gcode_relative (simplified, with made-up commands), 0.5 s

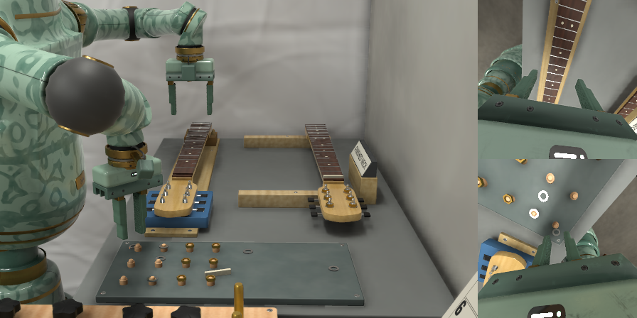R 283 -169 35, 0 0 -100, -72 -70 0, 26. L 343 314 141, 0 0 -100, 100 0 0, 75. Base. Camera 502 -1183 469, -3 96 -29, 100 3 -1

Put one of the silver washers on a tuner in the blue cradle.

T1 G91 G1 X2.1 Y0.0 Z-22.5
